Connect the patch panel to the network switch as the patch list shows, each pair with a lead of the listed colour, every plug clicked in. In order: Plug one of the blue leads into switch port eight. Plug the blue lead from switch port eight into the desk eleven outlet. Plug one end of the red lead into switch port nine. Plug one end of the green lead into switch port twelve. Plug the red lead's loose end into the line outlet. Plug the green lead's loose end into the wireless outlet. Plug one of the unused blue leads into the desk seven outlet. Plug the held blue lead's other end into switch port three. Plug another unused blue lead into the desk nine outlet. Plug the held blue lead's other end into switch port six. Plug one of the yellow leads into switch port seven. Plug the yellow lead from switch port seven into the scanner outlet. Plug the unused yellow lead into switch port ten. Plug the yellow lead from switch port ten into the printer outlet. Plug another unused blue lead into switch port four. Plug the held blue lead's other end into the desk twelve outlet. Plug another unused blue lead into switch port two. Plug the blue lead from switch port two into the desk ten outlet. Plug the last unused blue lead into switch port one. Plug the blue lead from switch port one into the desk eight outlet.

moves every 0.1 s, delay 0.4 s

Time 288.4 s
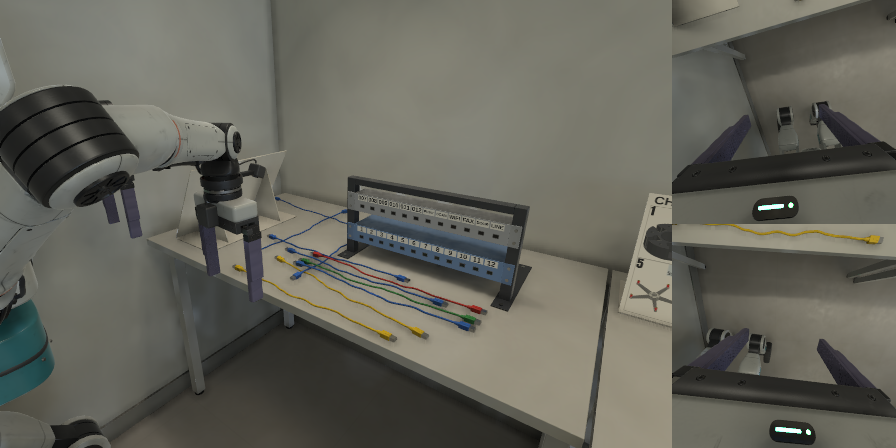C521 R453591407500600500574500433128e444513333 L373586465500600500574500433128e318551504

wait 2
R501499499500501500500
R503498497501504500500
R506496495501506499500
R508495493501508499500
R509494491502511499500
R510493489503514499500
R511492487503515500500
R512492486503517500500
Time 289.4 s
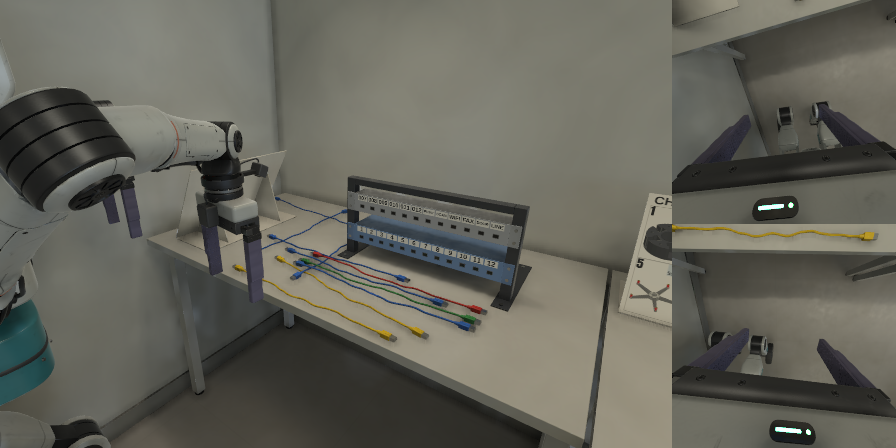C521 R455590405501600501571500429128e444513331 L373586465500600500574500433128e318551504

R512492485504519500500
R512492483505521501500
R512493482505522502500
R511494482505523502500
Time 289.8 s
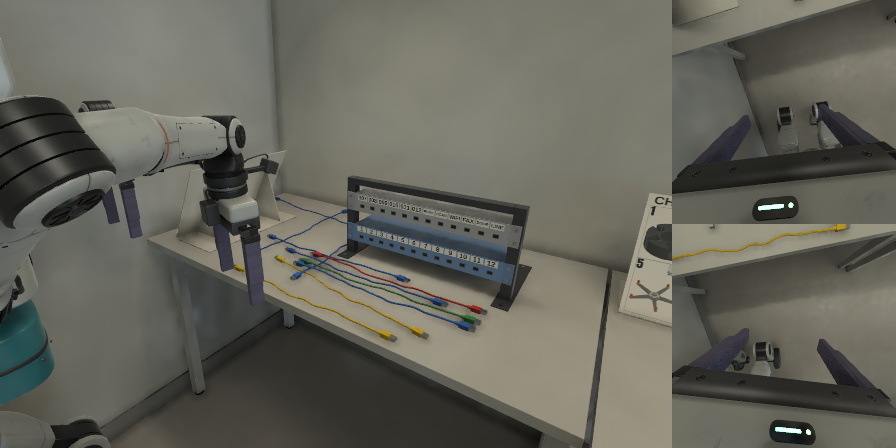C521 R459587401502600505555503417128e442515324 L373586465500600500574500433128e318551504

R509495483505525503500
R508497483506525505500
R507499485507525506500
R505501488507526507500
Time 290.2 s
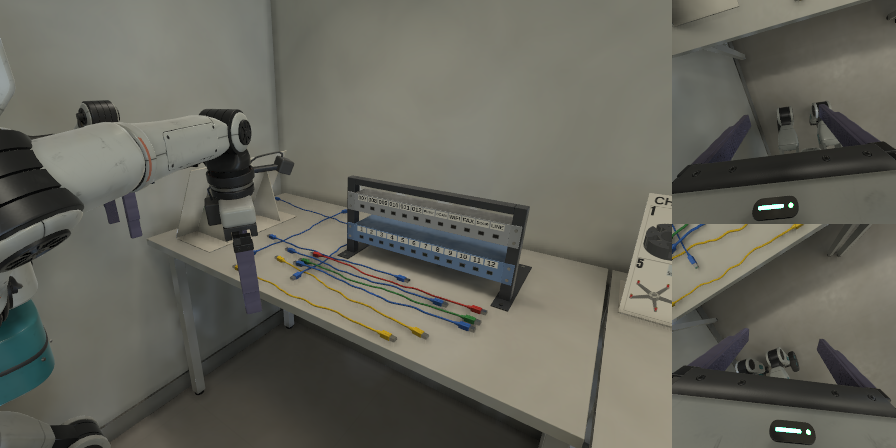C521 R464584393503599512526511404128e441520314 L373586465500600500574500433128e318552504

R503502490506526508500
R501503494506525509500e501526487
R499504498507524511500e504530491
R498506502506523512500e506532494
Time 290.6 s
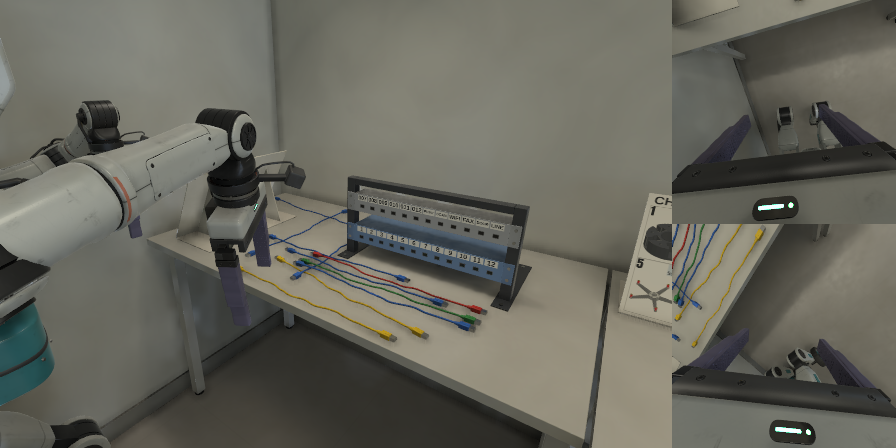C521 R468582386502598521487521403128e439529303 L373586465500600500574500433128e318552504

R496506506505522512500e508531499
R494505510505521513500e510529504
R493503514504519513500e512529508
R492501517503518513500
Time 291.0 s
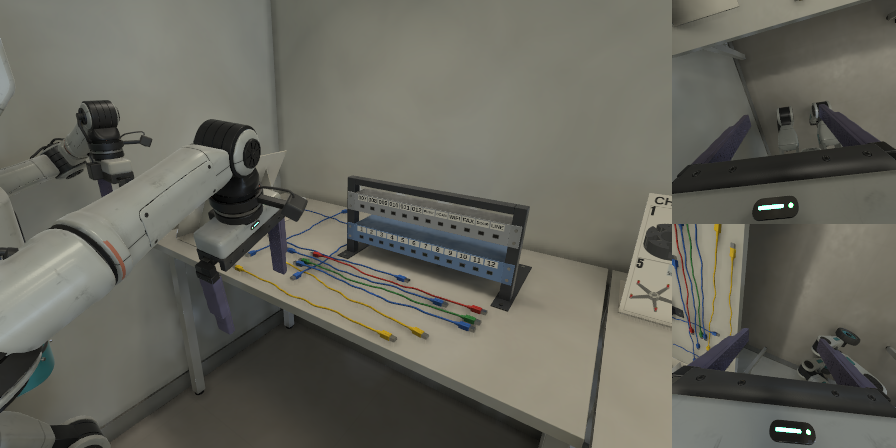C521 R469583383498595532448526419128e439542297 L373586465500600500574500433128e318552504

R491500519502516513500e513523515
R491498519501514512500e514518517 Le500499499
R492496520500513511500e513511518 Le500500499
R491494520499512510500e514507519
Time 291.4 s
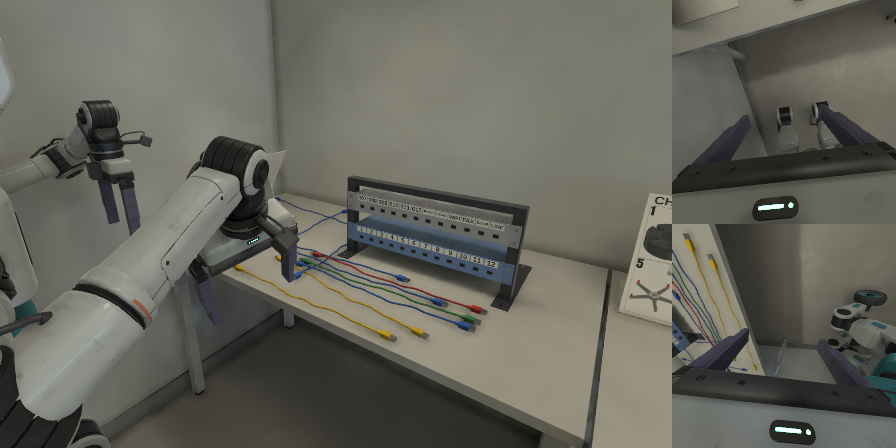C521 R466585388491591541421518442128e444555298 L373586465500600500574500433128e318552504

R490492521499511510500e513504520
R490491520498510509500e512499520
R490490519496510507500e511495521 Le499500500
R490489519495510506500e511492521 Le500502500
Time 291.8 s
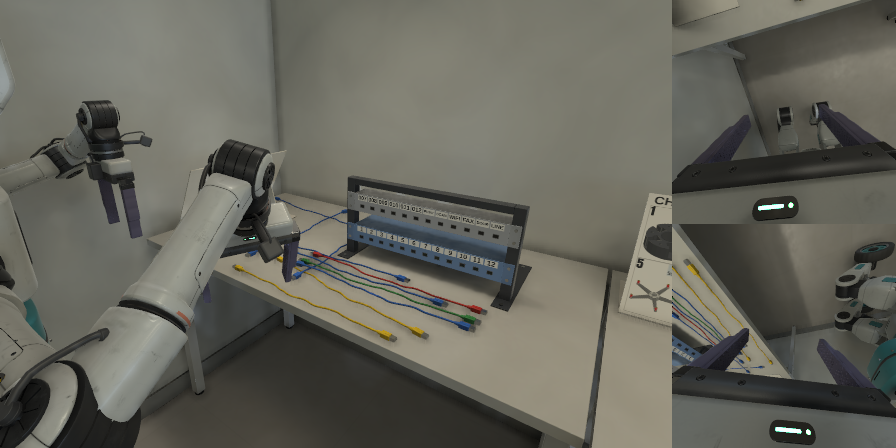C521 R463584396484588545407503462128e449563305 L373586465500600500574500433128e318551504

R491488518495510505500e509489521 Le500501500
R491488516495510503500e507486519
R492487514494510502500e506484518
R493487512494511501500e505483518
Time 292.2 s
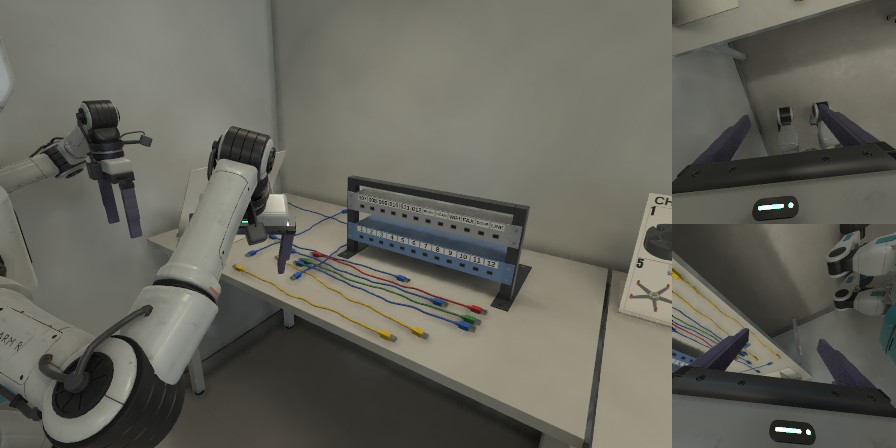C521 R458581405480587544403489478128e455563315 L373586465500600500574500433128e318551504

R494487510494511500500e503480516
R494487508494511499500e501478513
R496486507495511498500e500478513
R497487506495511497500e499480511
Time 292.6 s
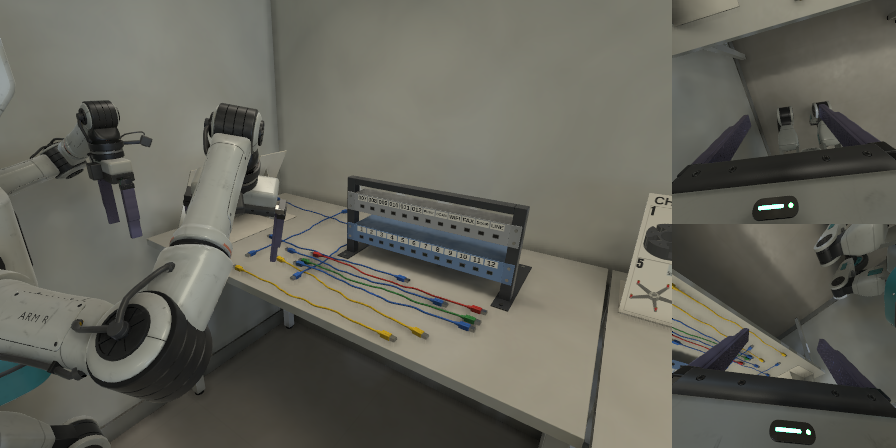C521 R454575412481590539402482495128e459557324 L373586465500600500574500433128e318551504

R498487504495511497500e497478509
R499487503496511497500e496479508
R500488502497511496500e495480506
R500489501497511496500e495481505
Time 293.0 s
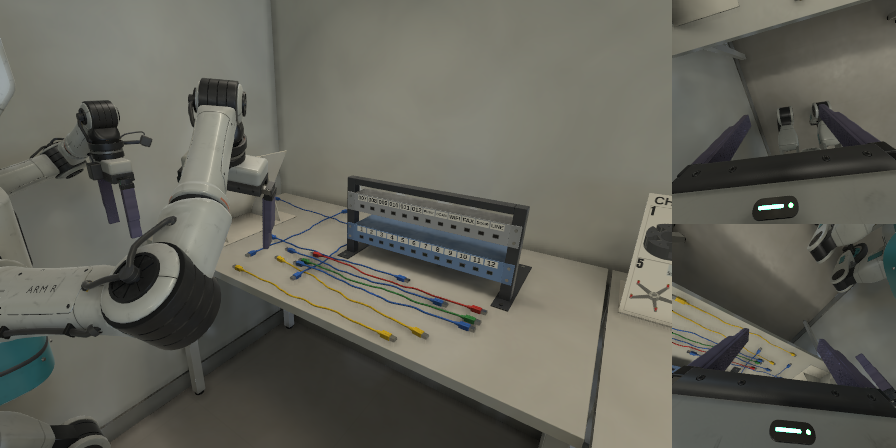C521 R452569416489594533402484514128e460547331 L373586465500600500574500433128e318551504

R500489500497510496500e495482504
R501490499498509497500e495485504
R502491499499508497500e494486501
R502492498499507497500e494487501
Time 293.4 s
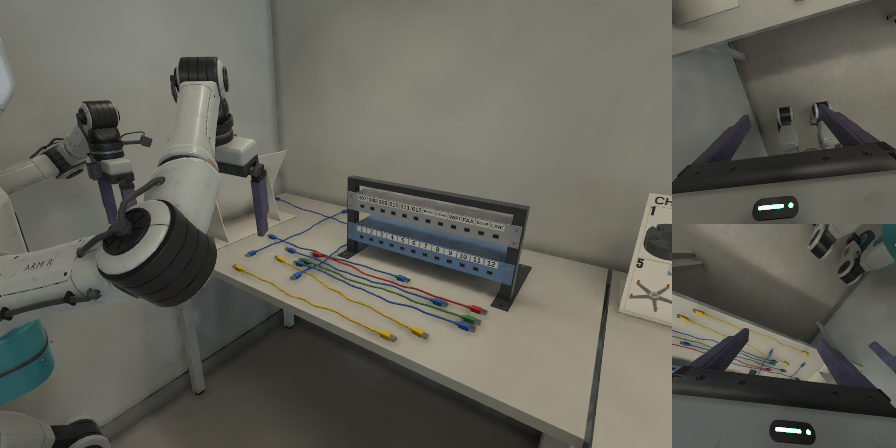C521 R452564418499596528406490532128e458538335 L373586465500600500574500433128e318551504

R501493498499506497500e496490502
R501494499499505498500e497492502
R501496500499504499500e497493501
R500497500500503499500
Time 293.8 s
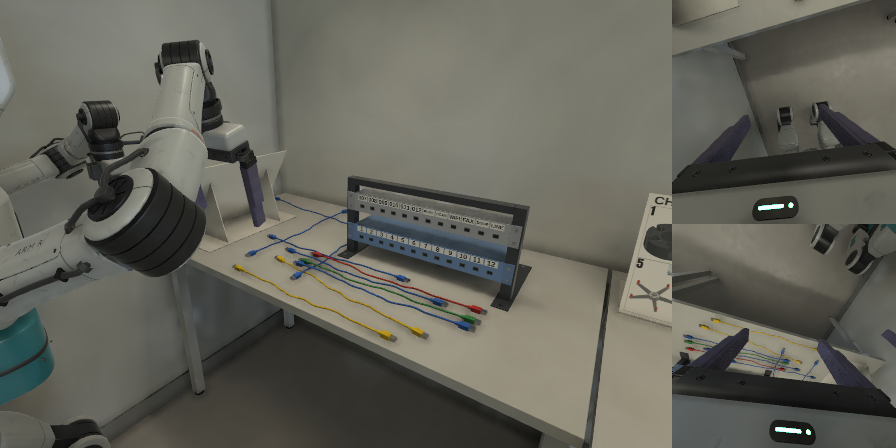C521 R452559417508597524411496545128e456531336 L373586465500600500574500433128e318551504

hold
hold
hold
R500499500 L500499500
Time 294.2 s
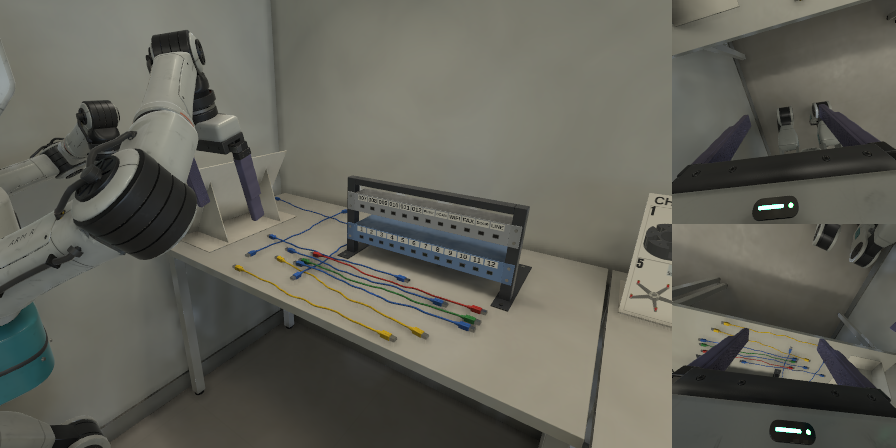C521 R452557417513597522415499552128e454527337 L373586465500600500574500433128e318551504

R500495500e500494500 L500494500e501496500
R500488500e500487500 L500488500e501489500
R500481499e500481500 L500482500e500481500
R500477499e500478501 L500477500e500477500
R500473500e499476502 L500472500e501475499
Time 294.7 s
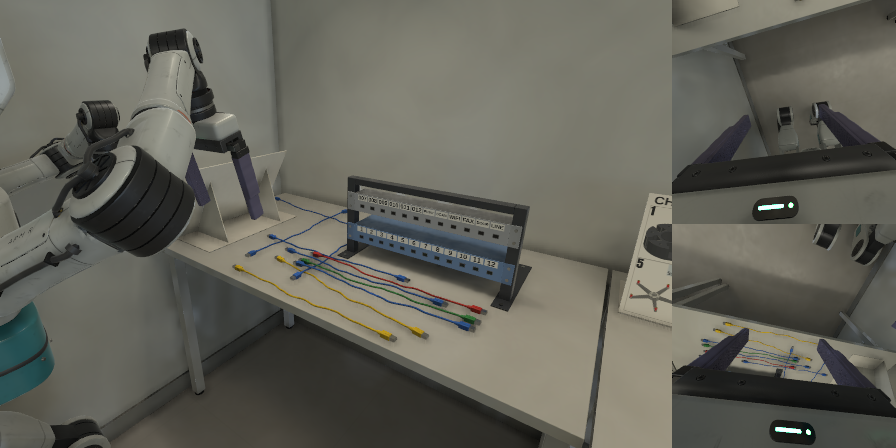C521 R452556417514597522416500554128e454526337 L373585465500600500574500433128e318551504

R500475500e499477502 L500475500e501477499
R500479500e500479501 L500480500e500480500
R500480500e500479500 L500480500e500479500
R500480500e500479500 L500479500e500479500
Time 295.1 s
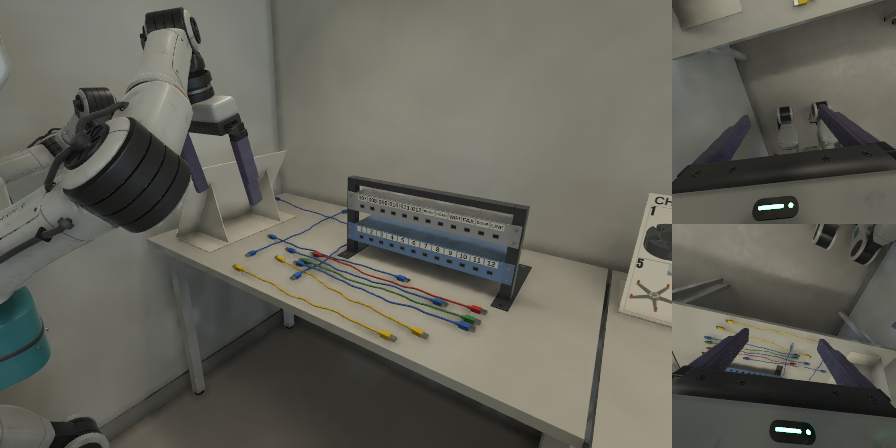C521 R452548417514597522415500553128e454519337 L373577465500600500574500433128e318544504

R500480500e500479500 L500480500e500480500
R500480500e500479500 L500480500e500480500
R501480500e500479500 L500480500e500479500
R500478500e500479500 L500479500e500478500
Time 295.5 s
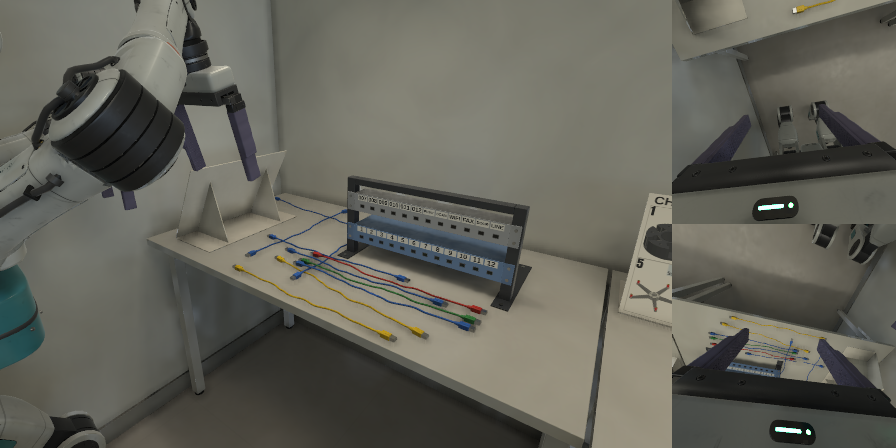C521 R452538417514597522415500553128e454509337 L373567465500600500574500433128e319534504

R500478500e500479501 L500479500e500479500
R500482500e500481500 L500482500e499481500
R500489500e501484498 L500488500e499485501
R500495500 L500495500
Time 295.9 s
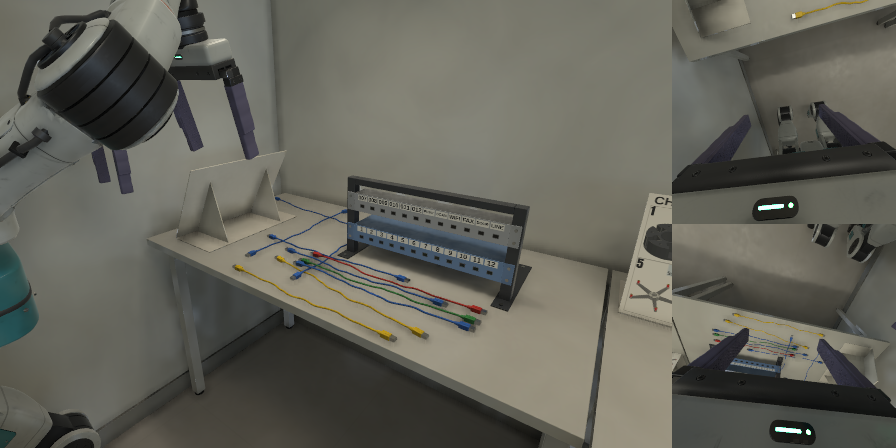C521 R452529417514597522415500553128e453500337 L373558465500600500574500433128e319524504

L500499500
hold
hold
hold
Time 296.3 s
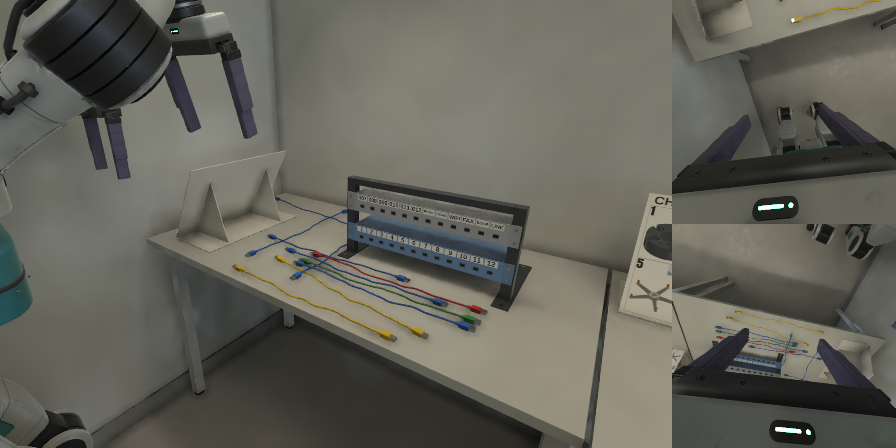C521 R452521417514597522415500553128e454491337 L373550465500600500574500433128e318516504

hold
B500500494
B500500481
R501500499 B500500467
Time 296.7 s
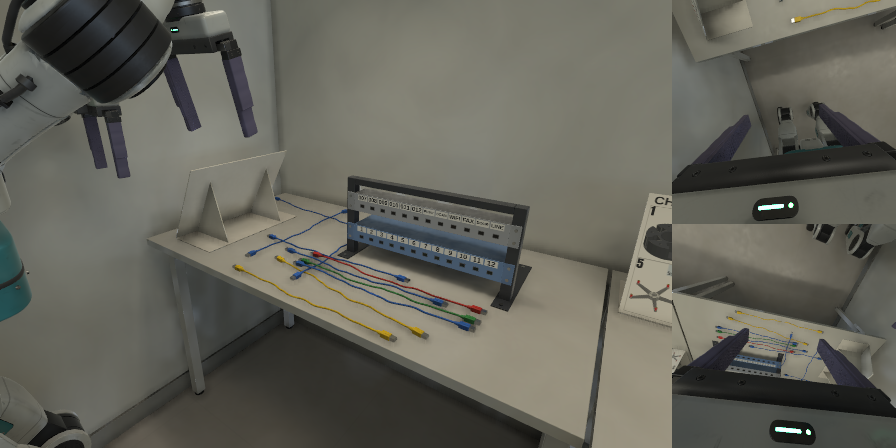C521 R452521417514597522416500553128e454491336 L373550465500600500574500433128e318516504

R501500498 L501500499 B500500454
B500500444
B500500436
R500500499 B500500431
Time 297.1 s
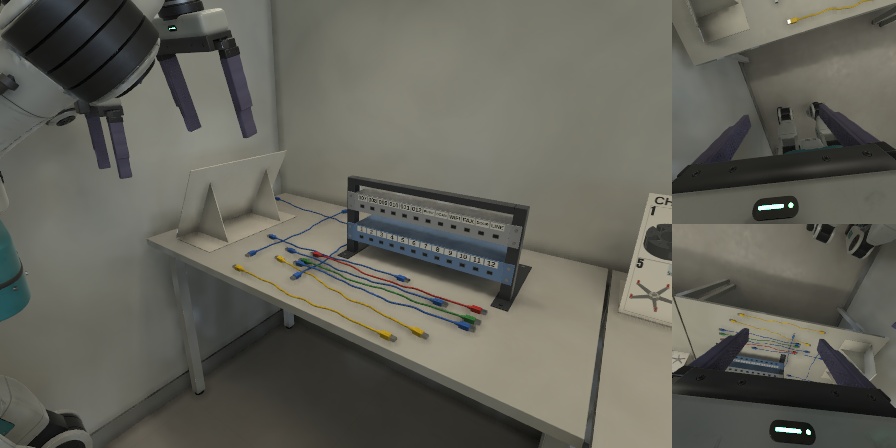C521 R454521412515597521418500557128e453491333 L376550463500600500571500430128e321516505

L500499499 B500500428
B500500429
B500500433
B500500440
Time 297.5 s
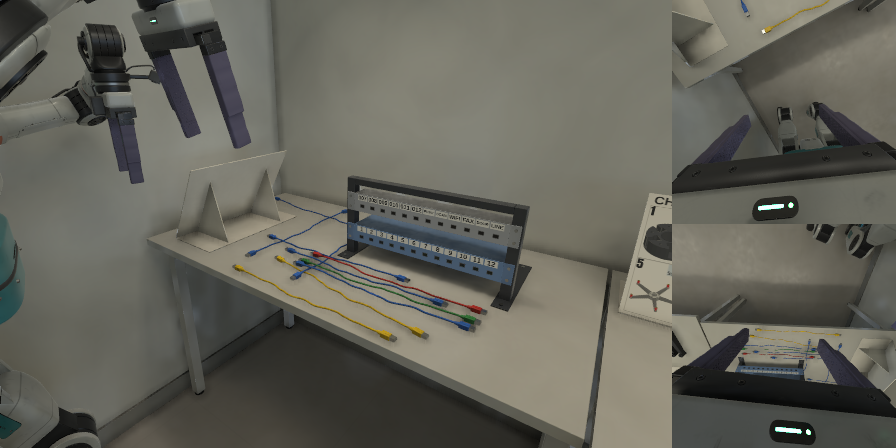C521 R457521390518597519429500571128e443491314 L390550454500600500558500418128e342516505

L500500501 B500500449
R500500501 B500500460
B500500473
B500500487
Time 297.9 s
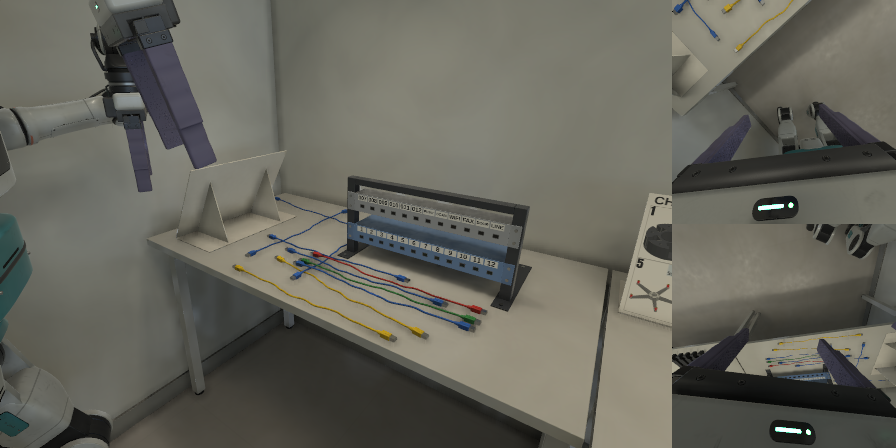C521 R456521362522597515446500584128e426491291 L405550440500600500539500408128e369516500

R500500502 L499500501 B503500499
B511500507
B522500513
B533501518
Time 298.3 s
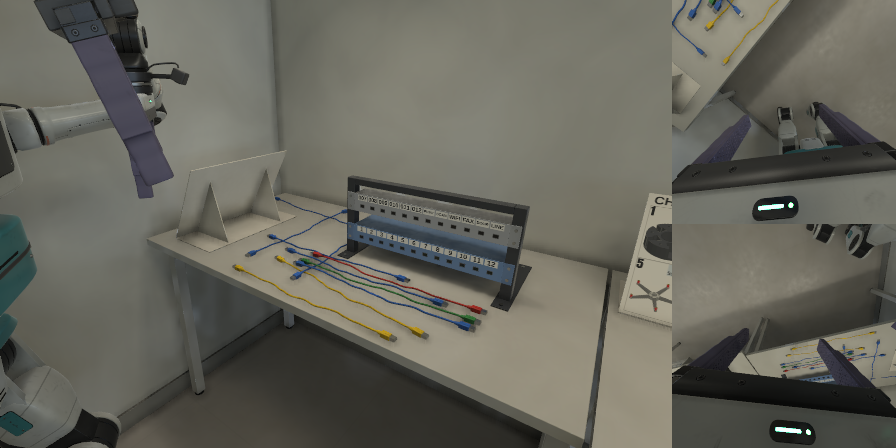C521 R454521349523597512455500589128e414491280 L411550432500600500529500404128e384516494

B541501523
B549501528
R501500501 B555501531
L501501501 B560502534
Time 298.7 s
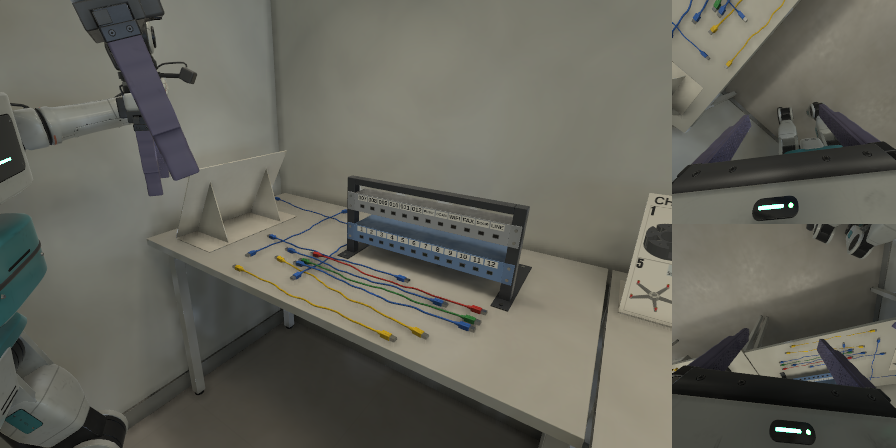C521 R460521355523596513453500588128e420491283 L415550436501600500531500405128e386516496

B564502537
B566502538
B566503538
B564503537
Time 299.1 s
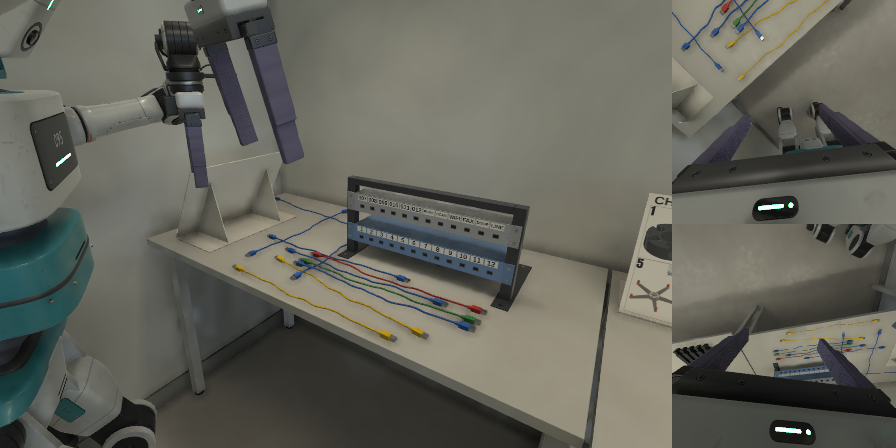C521 R484521374522597514445500584128e448491298 L431550450500600500540500408128e397516507

B561502535
R499499500 B557501533
B551501530
B544501525
